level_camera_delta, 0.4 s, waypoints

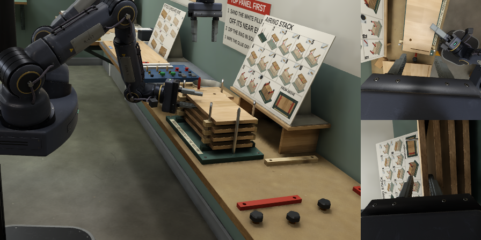R 99 473 1428, 99 5 -12, -5 100 -2, 34. L 106 277 1529, 7 99 -14, -91 0 -41, 66. Base. Camera 606, 3 36 93, 100 -8 0

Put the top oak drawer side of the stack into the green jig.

R457497502500494500501 L461518546502476503500 B500500500
